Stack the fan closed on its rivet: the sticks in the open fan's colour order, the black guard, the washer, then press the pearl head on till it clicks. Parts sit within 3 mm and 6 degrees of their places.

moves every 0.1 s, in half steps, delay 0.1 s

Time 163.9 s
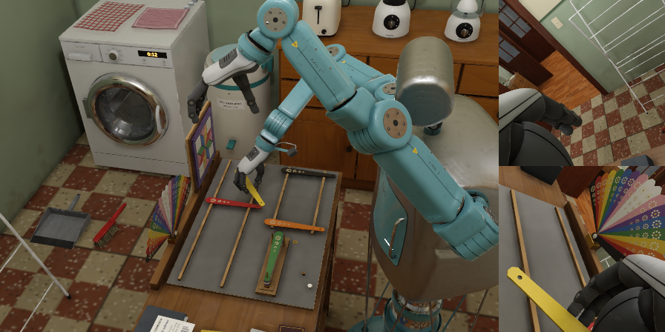C540 R492782564498600501409499458019t515531624i523564625m506564625e559711628 L484649473500600500599500512096t515512623i521394624m504394625e557651457

R520500403501568503500
R525498392502566504500
R528498384502558504500
R531500379502540501500e408546356
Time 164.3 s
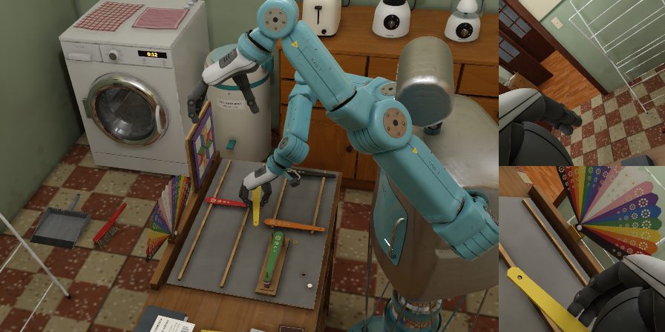C540 R497782544497600503400497504019t515531624i523564625m506564625e539720612 L484649473500600500599500512096t515512623i521394624m504394625e557651457

R532502378502520501500e431534361
R531500384e452528373
R529500394e470524389
R524502416e483518412
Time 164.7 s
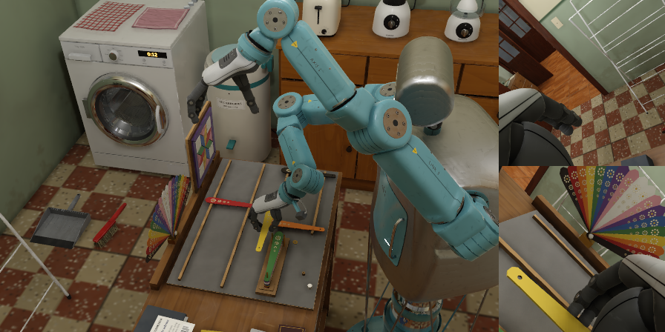C540 R503782519496600504403495523019t515531624i523564625m506564625e524728584 L484649473500600500599500512096t515512623i521394624m504394625e557651457

R517508442
R509508468
R503506485
R501502496
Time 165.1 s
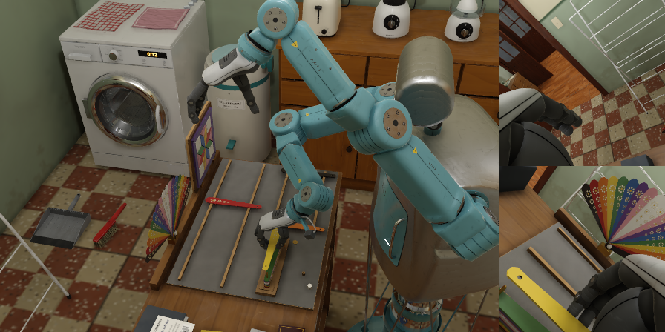C540 R507783506496600505403495522019t515531624i523564625m506564625e521732570 L484649473500600500599500512096t515512623i521394624m504394625e557651457

hold
hold
R500508500500498500500
R503516499500496500500
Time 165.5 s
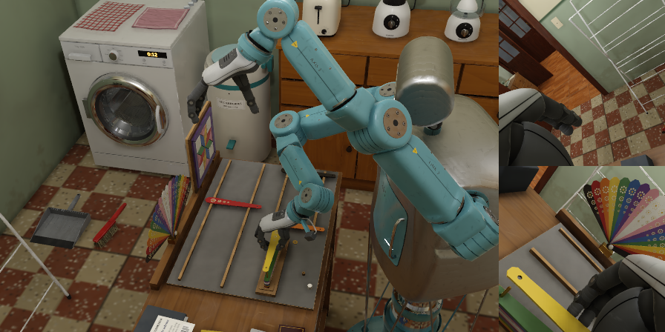C540 R507783505496600504403495522019t515531624i523564625m506564625e521732569 L484649473500600500599500512096t515512623i521394624m504394625e557651457

R503518499
R501516498
R500510500
hold
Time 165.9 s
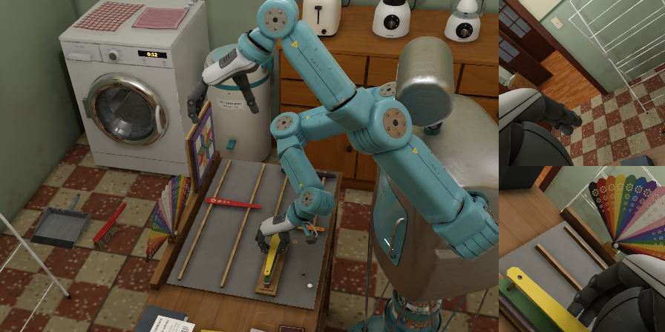C540 R507787505496600504402496521019t515531624i523564625m506564625e522734569 L484649473500600500599500512096t515512623i521394624m504394625e557651457

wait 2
R500502500
R500504500
R500506500
R500506500
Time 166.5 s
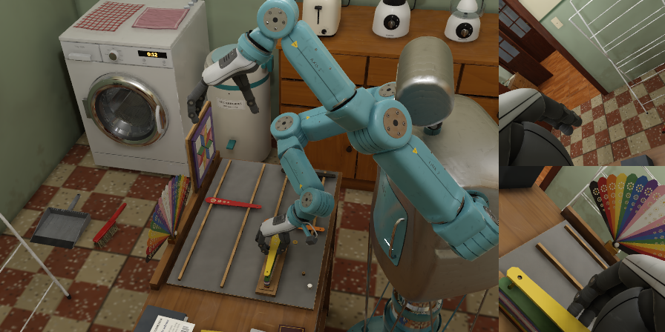C540 R507787505496600504402495521019t515531624i523564625m506564625e522734569 L484649473500600500599500512096t515512623i521394624m504394625e557651457

R500506500
hold
hold
hold
